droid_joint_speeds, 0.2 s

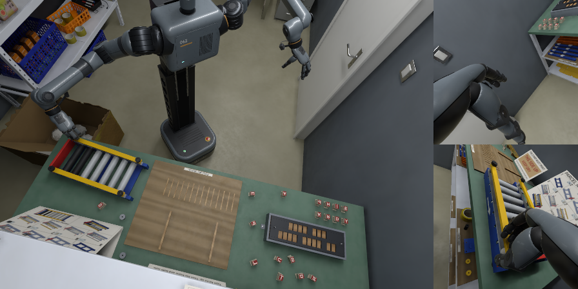R joints -48 29 62 91 91 -79 -70, 50 -672 107, 0 0 -100, 100 9 0, 35, tips 17 22 124, 26 72 125, 6 75 126, -13 40 66. L joints 86 138 -95 128 -100 50 -139, 398 443 323, 0 0 -100, -90 -43 0, 96, tips 17 13 122, 29 -106 123, 6 -107 125, -18 -107 121. Torso joints 798. Base. Camera 855 -434 1178, -32 30 -90, 54 84 9

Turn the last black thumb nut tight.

[0.16, 0.27, -0.01, -0.40, 0.01, -0.04, -0.09, 0.65, 0.000, 0.000, 0.000, 0.000, 0.000, 0.000, 0.000, -0.004, -0.005, 0.000, 0.000, 0.000, 0.00, 0.00, 0.01, 0.02, -0.01, 0.02, 0.02, 0.00, 0.000, 0.000, 0.000, 0.000, 0.000, 0.000, 0.000, 0.000, 0.000, 0.000, 0.000, 0.000, 0.000, 0.000, 0.000, 0.00]
